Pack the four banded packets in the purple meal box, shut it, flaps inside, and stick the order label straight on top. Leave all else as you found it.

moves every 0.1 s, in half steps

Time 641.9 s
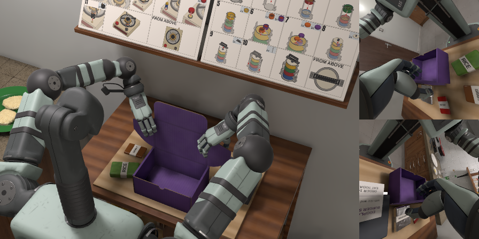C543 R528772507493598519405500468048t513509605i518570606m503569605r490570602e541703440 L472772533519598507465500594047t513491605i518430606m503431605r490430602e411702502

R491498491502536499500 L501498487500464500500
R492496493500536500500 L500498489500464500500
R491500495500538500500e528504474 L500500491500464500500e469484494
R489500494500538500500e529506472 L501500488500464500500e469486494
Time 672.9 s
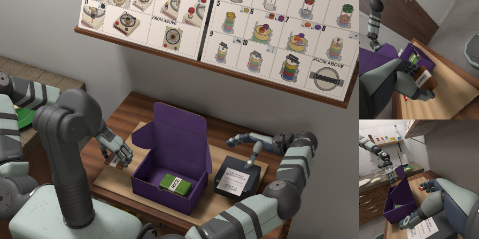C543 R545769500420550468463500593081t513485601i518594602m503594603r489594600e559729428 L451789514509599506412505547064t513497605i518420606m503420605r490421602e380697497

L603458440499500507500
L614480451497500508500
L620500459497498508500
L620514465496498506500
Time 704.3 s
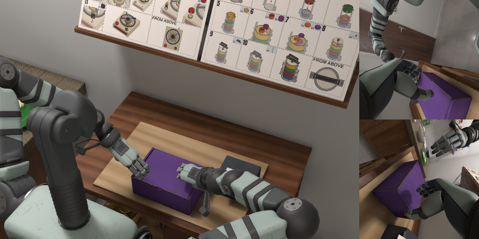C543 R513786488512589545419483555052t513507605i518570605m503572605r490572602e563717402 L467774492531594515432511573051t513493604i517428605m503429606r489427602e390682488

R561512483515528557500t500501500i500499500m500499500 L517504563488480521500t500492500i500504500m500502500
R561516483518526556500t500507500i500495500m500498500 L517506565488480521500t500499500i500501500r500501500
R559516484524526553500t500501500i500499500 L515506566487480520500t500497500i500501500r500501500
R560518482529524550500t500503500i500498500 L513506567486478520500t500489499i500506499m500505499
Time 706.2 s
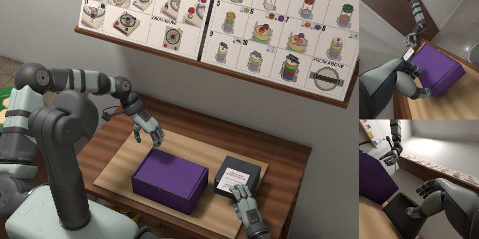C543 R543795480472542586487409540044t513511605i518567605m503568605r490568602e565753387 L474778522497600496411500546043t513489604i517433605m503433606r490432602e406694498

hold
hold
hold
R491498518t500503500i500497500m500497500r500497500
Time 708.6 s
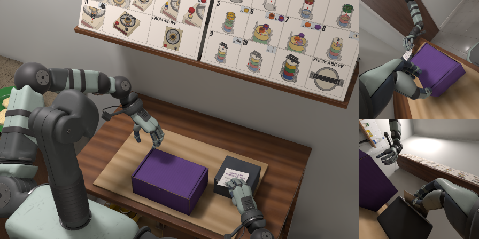C543 R540791489472542586487409540000t512534604i517545605m503543605r490540602e565752393 L474778522497600496411500546043t513489604i517433605m503433606r490432602e406694498

R496446497e507472474
R493438499i500492497m501495498r500499500
R483436502501500502500
R453450509504502507500
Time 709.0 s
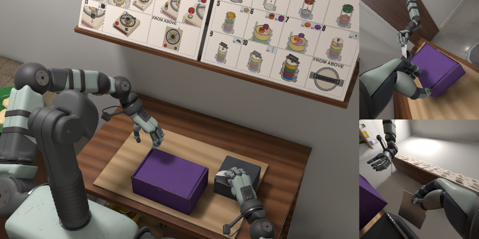C543 R538778489472541587489409540000t513535604i518545605m504543605r489539603e566746387 L474777522497600496411500546043t513489604i517433605m503433606r490432602e406694498

R423472516503506512500
R404486518505506515500m500495497
R401492517505506515500
R400496518505508515500
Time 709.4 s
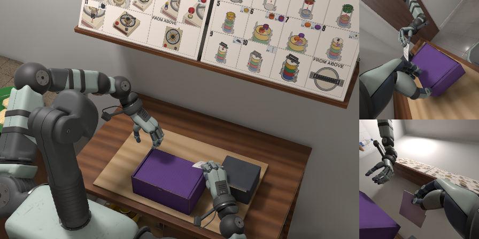C543 R518776493472536589500407537000t513535604i518545605m504543605r489539603e565750396 L474778522497600496411500546043t513489604i517433605m503433606r490432602e406694498

R402496519506508517500
R402496519506506517500e462566572
R404496518505506515500e453576559
R418496514504506513500e451576540
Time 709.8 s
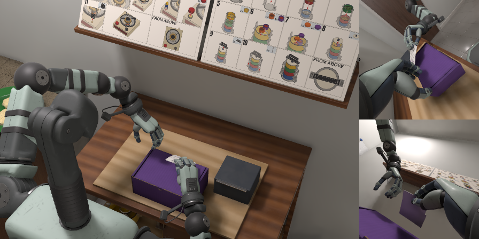C543 R500775498472530591511407534000t513535604i518545605m504543605r489539603e557763410 L474778522497600496411500546043t513489604i517433605m503433606r490432602e406694498

R436496509503506512500e455568522
R464498504e473540509
hold
R499498498
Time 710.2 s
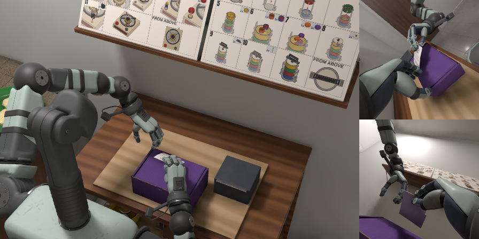C543 R492775499473527592516407532000t513535604i518545605m504543605r489539603e551773413 L473778522497600496411500546043t513489604i517433605m503433606r490432602e406694498

hold
hold
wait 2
R501500497
hold
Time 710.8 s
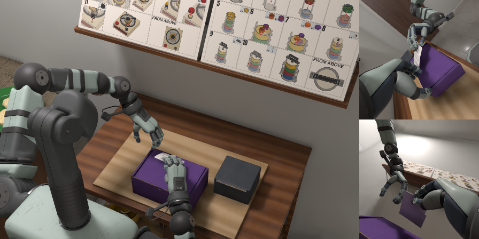C543 R492775499473527592516407532000t513535604i518545605m504543605r489539603e551773413 L474778522497600496411500546043t513489604i517433605m503433606r490432602e406694498

hold
hold
R498506496507500492500 L505500496
R496514495514502482500t501512495m500494497e492516493 L512502492
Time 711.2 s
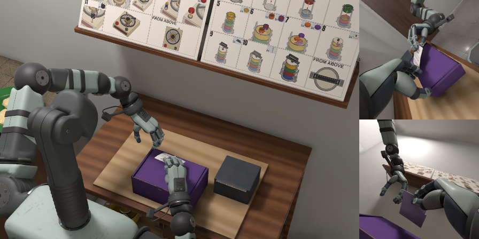C543 R492776499474525593513405529000t513535604i518545605m504543605r489539603e551773413 L474778521498600496411500546043t513489604i517433605m503433606r490432602e406694498

R496520495517502476500e488524488 L520506490
R498522496518502478500e489520492 L523506489
R499524498509502487500e490514498 L527506487
R500526500498500496500 L527506487
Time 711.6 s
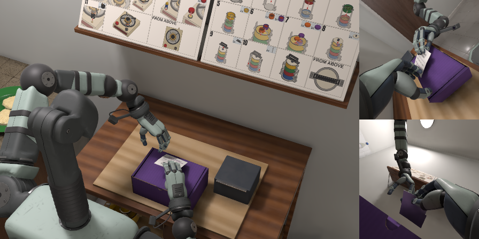C543 R492781499478521595501402521000t513535604i518545605m503542605r489539602e549777411 L480779519497600496411500546043t513489604i517433605m503433606r490432602e409695498

R501522502492500502500 L527508487
R501516502487500506500 L529508486
R499510498486500507500 L529508486
R498508496486500507500 L529508486
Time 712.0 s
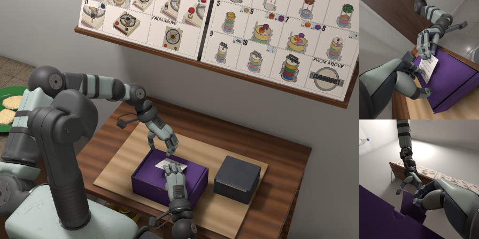C543 R492785499477528593505405530000t513535604i518545605m503542605r489539602e549777411 L486781517497600496411500546043t513489604i517433605m503433606r490432602e414697498

R498506496486500507500 L527508487
R497506499486500507500 L524508486501500497500
R497506499486500507500 L520510486503500496500
R497504499486500507500 L517512485505500497500
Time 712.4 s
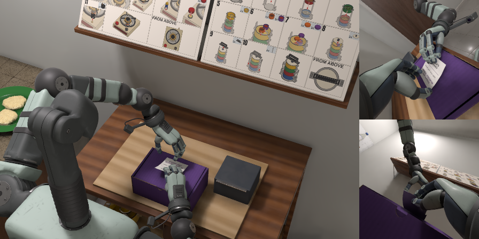C543 R492787499476536590510409540000t513535604i518545605m503542605r489539602e550776410 L491784515499600497411500546043t513489604i517433605m503433606r490432602e418699498

R499504498486500507500 L515510486505500497500
R499504498486500507500 L514510487505500497500
R499504498486500507500 L510508488505500497500
R498504501487500506500 L507506492505500497500
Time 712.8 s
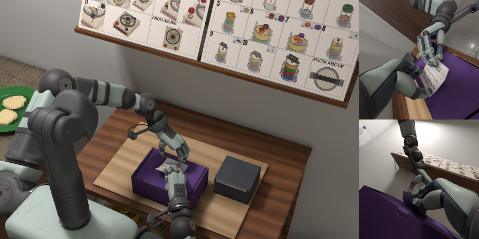C543 R492788499474543586514413548000t513535604i518545605m503542605r489539602e551774410 L494786512500600500411500546043t513489604i517433605m503433606r490432602e420699497

R498502501493498504500 L505502496
hold
R499498498500500500500
Rt500512496
L496500497
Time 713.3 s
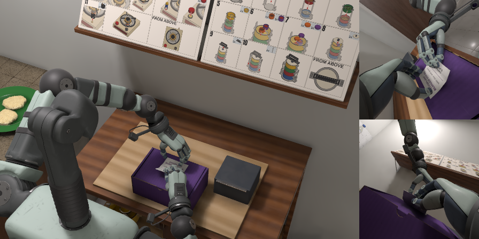C543 R492788499473546585516415551000t513535604i518545605m503542605r489539602e552773410 L495786512501600502411500546043t513489604i517433605m503433606r490432602e421698497

L499510494
L505520491
L504522494
L501518497
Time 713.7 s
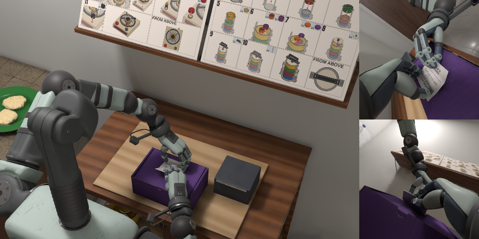C543 R492788499473546585516415551000t513535604i518545605m503542605r489539602e552774410 L495789511501600502411500546043t513489604i517433605m503433606r490432602e422700498

L499516498
L497514499
L496516497i500499500
R497500499r501498499 Lm500498500
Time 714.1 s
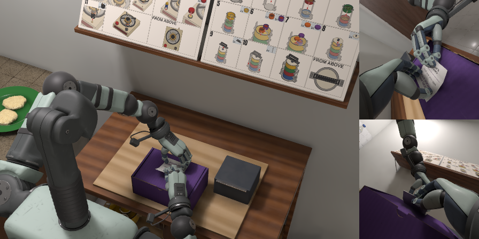C543 R492788499473545585516415550000t513535605i518544605m503542605r489539603e552773410 L496791511502600502411501546043t513489604i517434605m504434605r490432602e423701498

L496514500
L496514500i501498500
Rt500509497i499495498m501495498r500499499
Rt500503499i500498499m500498499r500499500 Lt499500501i501498501m499498501
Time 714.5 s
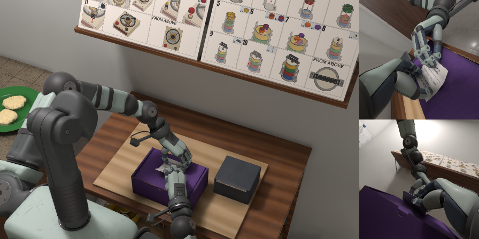C543 R492788499473545585516415551000t513535605i518544605m503542605r490539602e552774410 L496791511501600502411501546043t513489604i518433605m504433605r490432602e423701498

Rt500499500i500501500m500501500r500501500 Lm499498501
Li500497501
Rt500499500i500501500m500501500r500502500 Lt499500500
Ri500501500m500501500r500502500 Lt498500500m500498501
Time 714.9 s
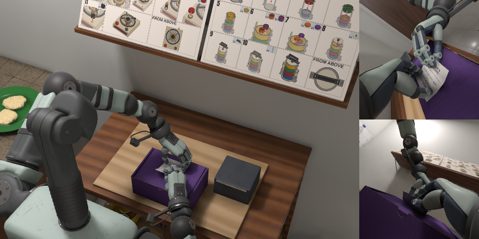C543 R492788499473545585516415550000t512533605i518546605m503543605r490540602e552774410 L496791511501600502411500546043t513489605i518433606m503432605r490432602e423701498

Rt500497500i500503500m500503500r500503500
Rt501493499i500507500m500508500r500507500
Rt501490499i500508500m500509500r500510500 Li500496500
Rt501491499i500505500r500507500
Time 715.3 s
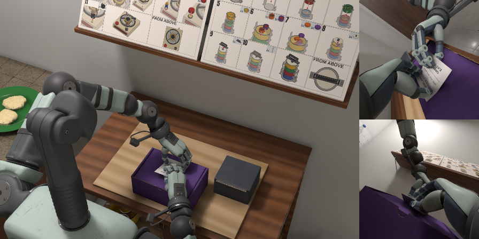C543 R492788499473546585516415551012t512527604i518552605m503550605r490547602e552774410 L496791511502600502411501546044t513489605i517433606m503432605r490432602e423701498

Rt500494499r500507500
hold
Li501500500
Rt501500500 Lt497500500
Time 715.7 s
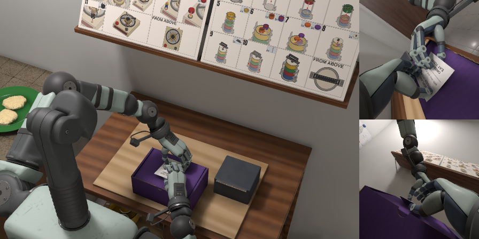C543 R492788499473545585516415550020t512521604i518553605m503553605r490554602e552774410 L496791511502600502411500546045t513489605i518430606m503432605r490432602e423701498

Rt501501500
Rt501502501 Li500501500
Rt501502501 Li500501499
R498500496t501503501 Li500502499m501498500
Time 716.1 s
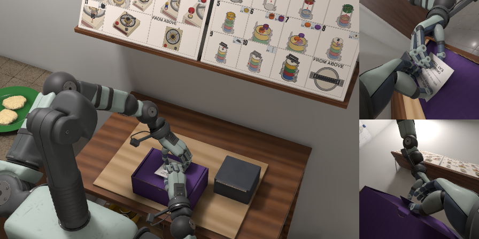C543 R492788499473545585516415550019t513522604i518553605m503553605r490554602e552774410 L496791511502600502411500546045t513489605i518431606m503432605r490432602e423701498

R498502496
R496502495 Lm501498501
R497502495t500501500 Li500500501
R495500494
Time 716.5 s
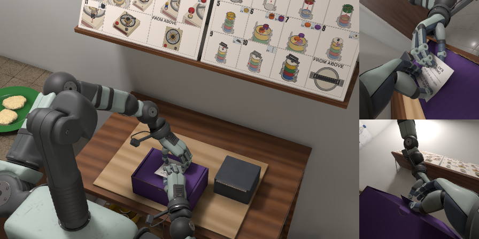C543 R491789498473545585516415551016t513525605i518553605m503553605r490554602e552774409 L496791511501600502411500546044t513489605i518432605m504432605r490432602e423701498

R496500491t499500500 Lt497500499
R494500492
R496500491
R493498490
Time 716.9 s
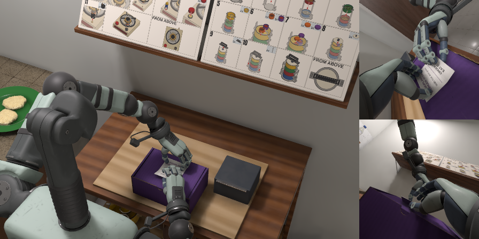C543 R490789496473545585516415551016t513525605i518553605m503553605r490554602e551775409 L496791511502600502411501546044t511489604i518432605m504432605r490432602e423702498

R494498487 L495512498
R494498487 L495502498m500498501
R494496487 L495492498t499500501
R495496489 L496490497t501500501
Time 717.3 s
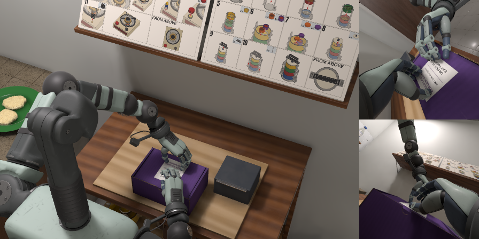C543 R489788494473546585516415551016t513525605i518553605m503553605r490554602e551775408 L496790511501600501411500546045t510489604i518432606m504431606r490432602e423701498

Lt502500501m499500500
Lm500502500
R497500499 Lm500502499
R501498497t500499500i500502500m500502500r500502500 L497498499t501499500i500502500m500502500r500502500
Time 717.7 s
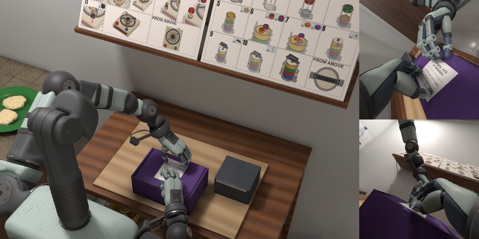C543 R489788493473546585516415551016t513525605i518553605m503553605r490554602e551776408 L496790511501600502411500546045t512489605i518432606m503432606r490432602e423700497

R514492488t500495500i500505500m500505500r500505500 L493498499493500504500t501496500i500505500m500505500r500505500
R533482477496498500500t500492500i500508500m500508500r500508500 L489498496487500506500i500505500m500505500r500505500
R555466475484488495500t500489500i500510500m500510500r500510500 L485498492491500504500t500495500i500506500m500506500r500505500
R572452478472478489500t500489500i500511500m500511500r500511500 L484498490t500495500i500505500m500505500r500505500
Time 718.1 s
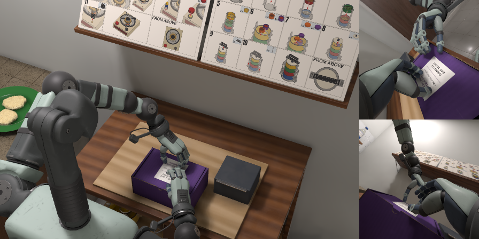C543 R496785490471550581513418555031t512518605i518561605m503561605r490562602e558766401 L494789510498600496411500546035t513486605i518438606m503437606r490437602e422701498

R581454478465472484500t500488500i500511500m500511500r500511500 L484500490t500495500
R584462476463470478500t500489500i500511500m500511500r500511500 L485500492t500497499i500503499m500502499
R587468477464470473500 L488508495i500501500
R588472479466468468500 L492516497t500499500e498516510
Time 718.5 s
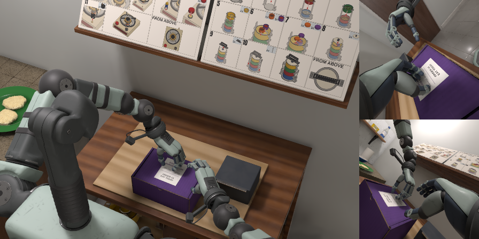C543 R513776485465572561489433573058t512505605i518575605m503574605r490575602e566739380 L491790509498600496411500546027t513481604i518442605m504441605r490441602e420700498

R584474481469466464500 L496516500
R578476482475468463500 Lm500500501
R561480483482472469500 L496500495t500499500
R543486488489478477500 L497490488498500501500
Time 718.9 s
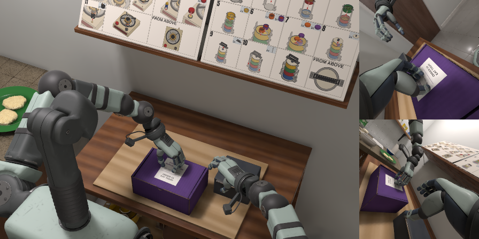C543 R530772480473588539458453578060t512503605i518576605m503576605r490576602e566730375 L491791508498600496411500546026t513480605i518442606m503442605r490441602e420701499

R522492494493488486500e503498510 L495490471m500499501
R507494496e500502509 L492494453
L493504459
L496512482
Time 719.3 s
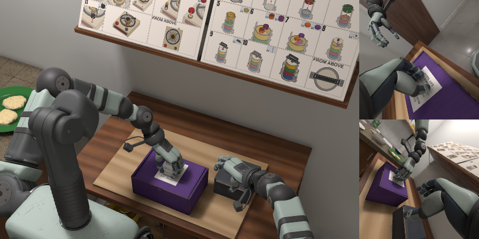C543 R534771479477591535451458577060t512503605i518576605m503576605r490576602e566730376 L491790501498600495411500546026t513480604i518442606m503441606r490441602e419698497

L496514497
L496508502
L492500502
R496500500 L487490500
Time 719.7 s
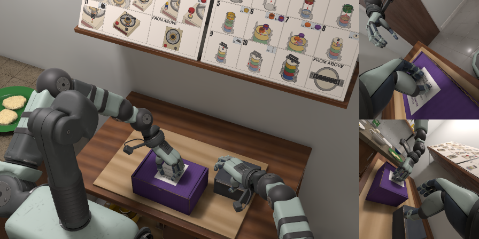C543 R534771479477591535452458577060t512503605i518576605m503576605r490576602e566730376 L491791501498600495411501546026t513480604i518442606m504441605r490441602e419698497

L475490499
L465494497
L471504494
L485514496
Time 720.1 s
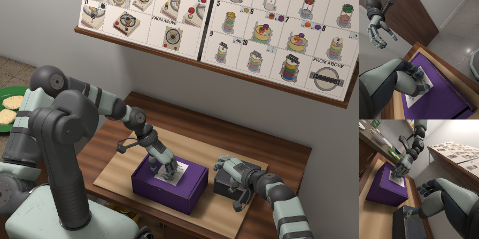C543 R533771479477591535451458577060t512503605i518576605m503576605r490576602e566730376 L485790500498600495411500546026t513480604i518442606m503441606r490441602e415696497

L496514500
hold
hold
hold
hold
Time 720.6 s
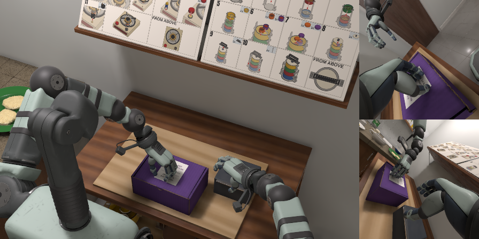C543 R534771479477591535452458577060t512503605i518576605m503576605r490576602e566730376 L485791500499600495411501546025t513480604i518442606m504442604r490441602e415696498

hold
Lm499498501
R496498502 Li500499499
Lm499498502
Lm500497502
hold
Li500500501
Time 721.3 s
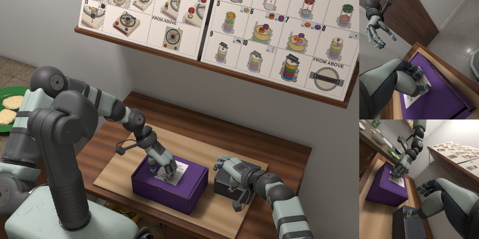C543 R533771479477591535451458577060t512503605i518576605m503576605r490576602e566730376 L485791500499600495411501546026t513480604i518441605m503442605r490441602e415696498

L495500503t500504500i500497501m500493502r500497500
L493478504t500507500i500494500m499488502r500493500
L482458509499496498500t500510500i500491500m499483501r500490500
L457446521501490493500t500511500i500489500m500488499r500489500
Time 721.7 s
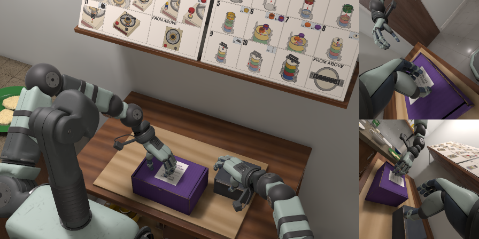C543 R534771480477591535452458577060t512503605i518576605m503576605r490576602e566730376 L484787501499600495411501545040t513486604i518435605m503431606r490434603e413694497

L432446533501482488500t500511500i500489500r500490500
L417452541500480487500i500493500
L413458545497478486500
L416462546497480486500
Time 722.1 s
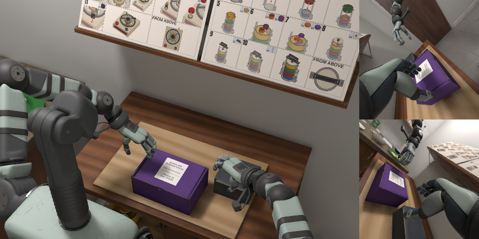C543 R533771479477591535451458577060t512503605i518576605m503576605r490576602e566730376 L469777509509600495406510532059t513496605i518425605m503424605r489425603e393688494

L426466541500482487500
L441472529499486489500
L460480518499490494500
hold
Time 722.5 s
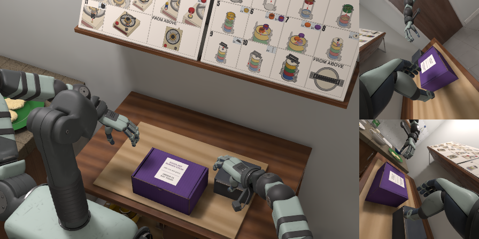C543 R533771479477591535451458577060t512503605i518576605m503576605r490576602e566730376 L456771516517598496404518522060t513497604i518425606m503424605r489424603e378688491

L496498500
L500500500
hold
hold
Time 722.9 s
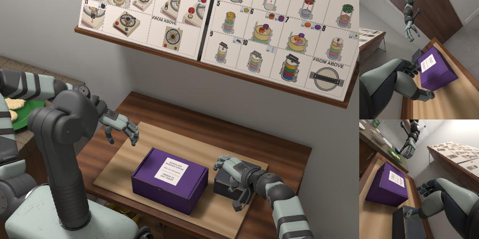C543 R533771479477591535451458577060t512503605i518576605m503576605r490576602e566730376 L456771517517598496404517521060t513497604i518425606m503424605r489424603e377688491

hold
hold
hold
hold
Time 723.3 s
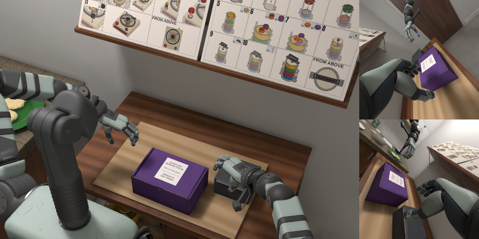C543 R533771479477591535451458577060t512503605i518576605m503576605r490576602e566730376 L456771517517598496404517521060t513497604i518425606m503424605r489424603e377688491

hold
hold
hold
hold
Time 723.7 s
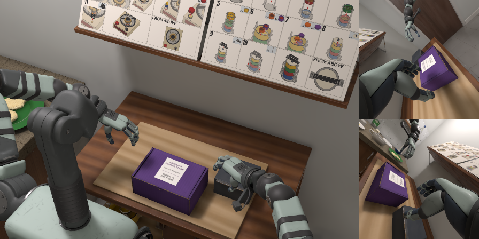C543 R533771479477591535451458577060t512503605i518576605m503576605r490576602e566730376 L456771517517598496404517521060t513497604i518425606m503424605r489424603e377688491

done
